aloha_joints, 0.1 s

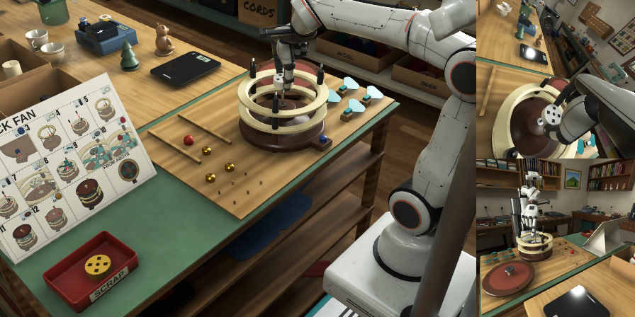R joints 6 -13 109 -38 58 22, 561 -98 186, 3 -3 -100, 84 -55 4, 32, tips 22 29 177, 21 101 178, 9 64 89, -14 61 79, -31 59 73. Torso joints 305. Base. Camera -240 860 883, 56 -54 -62, -71 -70 -3
[0.098, -0.227, 1.911, -0.670, 1.017, 0.377, 0.23, 0.022, 0.029, 0.177, 0.021, 0.101, 0.178, 0.009, 0.064, 0.089, -0.014, 0.061, 0.079, -0.031, 0.059, 0.073, 0.305, 0.000, 0.000, 0.000]

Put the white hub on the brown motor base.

[0.100, -0.227, 1.919, -0.669, 1.007, 0.382, 0.12, 0.022, 0.039, 0.175, 0.022, 0.091, 0.176, 0.009, 0.063, 0.089, -0.014, 0.061, 0.079, -0.030, 0.059, 0.073, 0.305, 0.000, 0.000, 0.000]
